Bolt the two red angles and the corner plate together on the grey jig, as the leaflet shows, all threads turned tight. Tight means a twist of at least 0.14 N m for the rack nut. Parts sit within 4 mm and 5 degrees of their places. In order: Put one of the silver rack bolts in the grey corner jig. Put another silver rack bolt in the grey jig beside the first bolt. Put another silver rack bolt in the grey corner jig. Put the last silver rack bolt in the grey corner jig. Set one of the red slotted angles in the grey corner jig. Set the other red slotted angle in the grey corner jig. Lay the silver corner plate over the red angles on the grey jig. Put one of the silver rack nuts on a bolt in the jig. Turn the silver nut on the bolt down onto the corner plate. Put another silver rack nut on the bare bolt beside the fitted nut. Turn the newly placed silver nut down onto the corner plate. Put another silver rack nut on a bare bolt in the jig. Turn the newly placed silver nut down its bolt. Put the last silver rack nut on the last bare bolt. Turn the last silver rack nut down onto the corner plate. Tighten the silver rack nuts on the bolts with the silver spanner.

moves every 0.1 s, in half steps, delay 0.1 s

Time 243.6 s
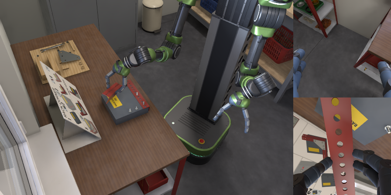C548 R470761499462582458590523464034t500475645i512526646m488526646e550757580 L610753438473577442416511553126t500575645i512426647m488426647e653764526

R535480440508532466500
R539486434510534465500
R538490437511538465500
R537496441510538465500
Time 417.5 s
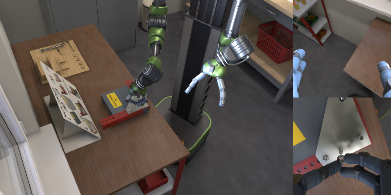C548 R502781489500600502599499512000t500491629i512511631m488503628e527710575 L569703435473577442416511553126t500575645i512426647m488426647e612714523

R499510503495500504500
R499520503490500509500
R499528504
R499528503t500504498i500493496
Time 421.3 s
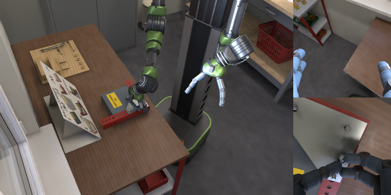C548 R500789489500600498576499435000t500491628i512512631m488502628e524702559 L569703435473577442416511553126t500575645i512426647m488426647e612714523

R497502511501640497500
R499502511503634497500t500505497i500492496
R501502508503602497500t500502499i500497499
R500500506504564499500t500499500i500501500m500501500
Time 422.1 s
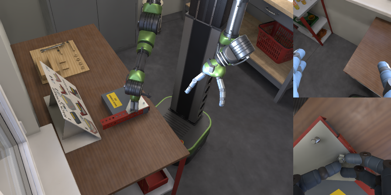C548 R499789491500600500488500401001t500490628i512513631m488504628e516693548 L569703435473577442416511553126t500575645i512426647m488426647e612714523

R503498497498388501500t500496501i500501499m500509502
R504498499500372500500t500498501m500507502
R504496499501366502500
R504498501501364502500m500502501
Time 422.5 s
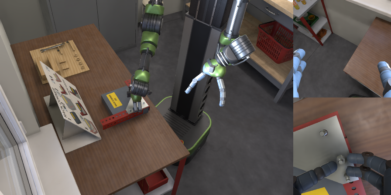C548 R500790490501600499534499406014t500484629i512516631m488513630e520696551 L570703435473577442416511553126t500575645i512426647m488426647e612714523

R504498501501364502500
R504498501501364502500
R507498502499364503500
R505498503499370503500t500504500i500496500m500496500
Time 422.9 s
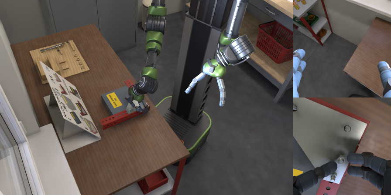C548 R501790489501600500587499451015t500483629i512516630m488515630e525704561 L570703435473577442416511553126t500575645i512426647m488426647e612714523

R504498505499404503500t500505500i500495500m500495500
Rm500495500
R501498502499478503500t500505500i500495500m500495500
Rt500505500i500495500m500495500
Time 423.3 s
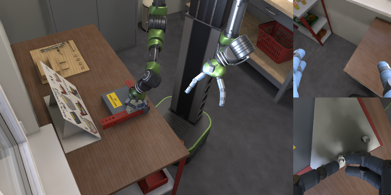C548 R501790489501600500600499502008t500487629i512513630m488512630e527709573 L569703435473577442416511553126t500575645i512426647m488426647e612714523

R501498502500502500500t500499500i500500499m500495500
R501500502500512500500t500500499i500498499m500500499
R497500503500552500500t500503498i500496498m500499499
R495500504500598500500
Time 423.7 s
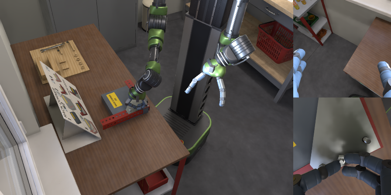C548 R501789489500600500600500507002t500489629i512512631m488506631e527709573 L569703435473577442416511553126t500575645i512426647m488426647e612714523

R493500504500636500500t500504498i500496498m500499499
R491500505500656500500t500504498i500495498m500499499
R492500507502664499500t500505498i500495497m500499499
R493500511502668499500i500494497m500499499
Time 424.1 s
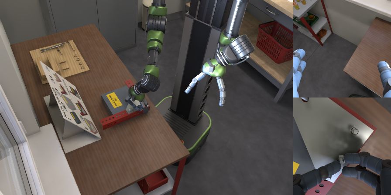C548 R501790489501600499587499452002t500490629i512512631m488506629e525704562 L569703435473577442416511553126t500575645i512426647m488426647e612714523

R496498512502670499500
R498498513504662499500i500495498m500499500
R499498511504622499500t500501499i500498499
R501498508504576499500t500499500i500501500m500501501
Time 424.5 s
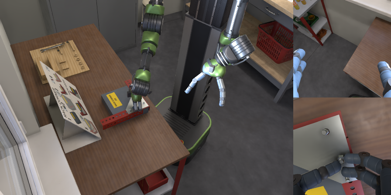C548 R500790490500600498520498402001t500490629i512512631m488505628e519696550 L569703435473577442416511553126t500575645i512426647m488426647e612714523

R500498506502534499500t500497500i500502500m500503500
R501498504499506498500t500496500i500504500m500505500
R501498502499462498500t500495500i500505500m500506500
R500498500500422500500i500503500
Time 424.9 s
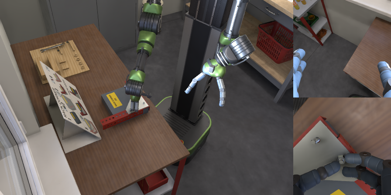C548 R500790491500600500488500401005t500488629i512514631m488507629e516693548 L569703435473577442416511553126t500575645i512426647m488426647e612714523

R501498497500388500500m500505501
R503498497500372500500m500504501
R505498496501366502500t500499501i500499500
R506498498501364502500m500502501
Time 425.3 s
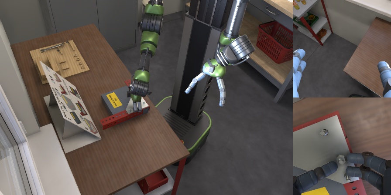C548 R500790490501600499534499406013t500484629i512516631m488513629e520696551 L569703435473577442416511553126t500575645i512426647m488426647e612714523

R506498500501364502500
R505498503501364502500i500500499
R505498503499364503500
R506498504499370503500t500504500i500495499m500496500
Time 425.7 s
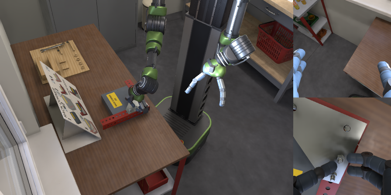C548 R501790489501600500582499443014t500483629i512516631m488515630e525703561 L570703435473577442416511553126t500575645i512426647m488426647e612714523

R503496503499404503500t500505500i500495500
Rt500505500m500495500
R501498502t500505500i500495500m500495500
R501500502500496500500t500505500i500500501m500495500
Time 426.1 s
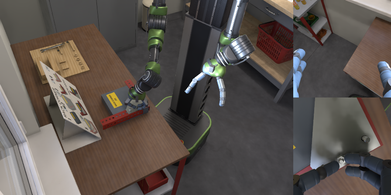C548 R501790489501600500600499502007t500487629i512512630m488512630e527709573 L569703435473577442416511553126t500575645i512426647m488426647e612714523

Rt500500499i500501500m500495500
R499502503500512500500t500501499i500498499m500501500
R497502505500552500500t500503498i500496498m500499499
R495500504500598500500
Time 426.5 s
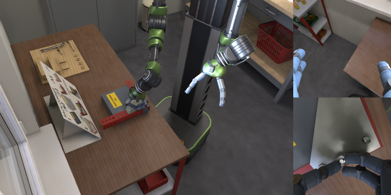C548 R501789489500600500600500507002t500490629i512512631m488506630e527709573 L569703435473577442416511553126t500575645i512426647m488426647e612714523

R494500506500638500500
R492502507500658500500
R493500511502666499500t500504498i500496498
R496500512502668499500m500499499
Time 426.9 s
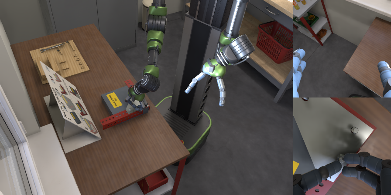C548 R501789489501600499592499461001t500490629i512511631m488506630e525704562 L569703435473577442416511553126t500575645i512426647m488426647e612714523

R496500514504670499500t500505498i500495498
R499500515504662499500t500504498i500496498
R502500512504622499500t500501499i500499499
R503498509504576499500t500499500i500501500m500501501
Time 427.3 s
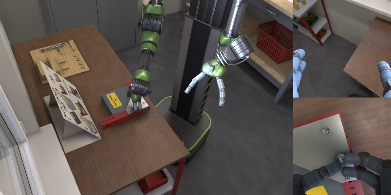C548 R499790490500600498520498402001t500491628i512512631m488506629e518695550 L569703435473577442416511553126t500575645i512426647m488426647e612714523

Rt500497500i500502500m500503501
Rt500496501i500504500m500505501
Rt500495501i500505500m500506500
Rt500495501i500502500m500507500
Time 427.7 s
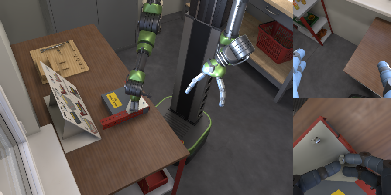C548 R500790491500600500488500401003t500489628i512513631m488507630e516693548 L569703435473577442416511553126t500575645i512426647m488426647e612714523

Rm500506501
hold
hold
hold
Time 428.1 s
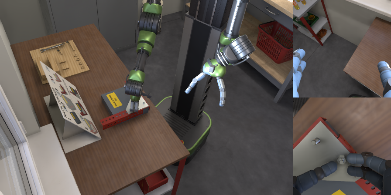C548 R500790491500600500487500401015t500483629i512516631m488515630e516693548 L569703435473577442416511553126t500575645i512426647m488426647e612714523

hold
R499498504
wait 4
R500498500498460501500
R499498498498420501500
R501498497498386501500
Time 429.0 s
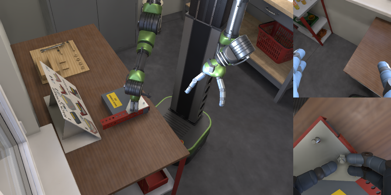C548 R499790491500600500490500401015t500483629i512516631m488515631e516693548 L569703435473577442416511553126t500575645i512426647m488426647e612714523

R504498499501372502500
R504498499501366502500
R506498498501364502500
R504498501501362502500
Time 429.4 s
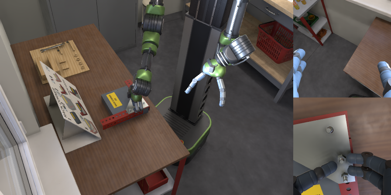C548 R500790490501600499549499413015t500483629i512516631m488515631e521698553 L570703435473577442416511553126t500575645i512426647m488426647e612714523

R506498500501362502500
R507498502501362502500
R507496502499370503500t500504500i500496500m500496500
R504496505499404503500i500495500m500495500
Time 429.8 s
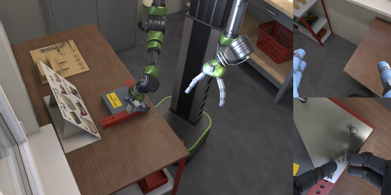C548 R501790489501600500594499467015t500483629i512516631m488515631e525705565 L569703435473577442416511553126t500575645i512426647m488426647e612714523

Rt500504500i500495500m500495500
Rt500504500i500495500m500495500
R499500503501494502500t500504501i500499500m500495500
R500500500500502500500t500504500i500500499m500495500
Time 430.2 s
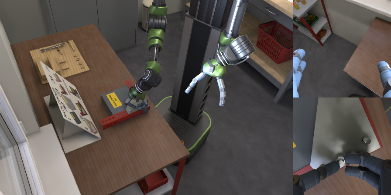C548 R501789490500600500600500507005t500488629i512511631m488510631e527709574 L570703435473577442416511553126t500575645i512426647m488426647e612714523

R498500501500512500500t500505500m500495500
R499500503499552498500t500501499i500497498m500499499
R497500503499598498500t500503497i500494497m500499498
R495502504500638500500t500506495i500491496m500497497
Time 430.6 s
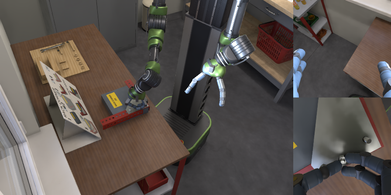C548 R501789489500600500600500502001t500491630i512513632m488505631e527709572 L569703435473577442416511553126t500575645i512426647m488426647e612714523

R493500504500658500500t500508495m500496497
R492500507503666501500
R492500509502668499500t500507496
R495500510504670499500m500499500
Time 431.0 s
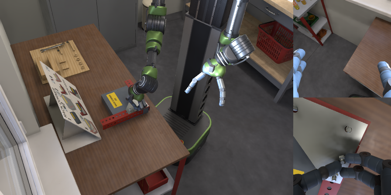C548 R500790490501600498575498434000t500491628i512513631m488502627e524702559 L569703435473577442416511553126t500575645i512426647m488426647e612714523

R495500510504662499500t500506497i500493497
R497498509504622499500t500502499i500498499
R498498507504576499500t500499500i500501500m500501500
Rt500498500i500502500m500503500
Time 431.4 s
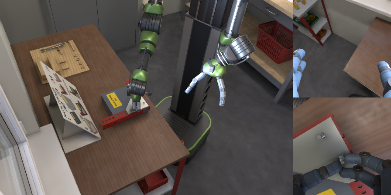C548 R500790491500600498503498400000t500490628i512513631m488502628e517694549 L570703435473577442416511553126t500575645i512426647m488426647e612714523

R499498503502506499500t500496500i500504500m500504500
R501498502500464500500t500495500i500505500m500505500
R500498500500422500500t500495501i500502500m500510502
R502498499500390500500
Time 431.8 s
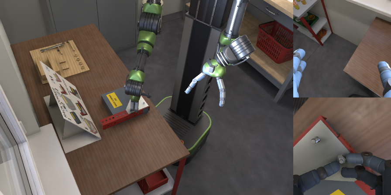C548 R499790491500600500492500400006t500487628i512516631m488505627e516693548 L569703435473577442416511553126t500575645i512426647m488426647e612714523

R504498499500372500500i500499499m500507502
R503498497501366502500
R506498498501364502500m500503501
R504498501499364503500
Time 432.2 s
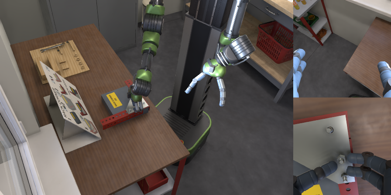C548 R500790490501600499550499413014t500484629i512516631m488514630e521698553 L570703435473577442416511553126t500575645i512426647m488426647e612714523

R507498502499364503500
R506498504499364503500
R506498504499370503500t500504500i500496500m500496500
R503498503501404502500t500505500i500495500
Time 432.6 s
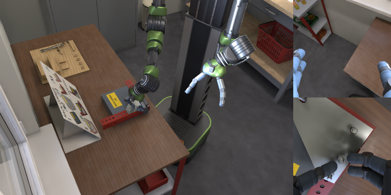C548 R501790489501600499594499467015t500484629i512516630m488516630e526706565 L569703435473577442416511553126t500575645i512426647m488426647e612714523

Ri500495500m500495500
R501498502t500505500i500495500m500495500
R501498502498494501500t500505500i500498500m500496500
R501500502498502501500t500499500i500501500m500495500
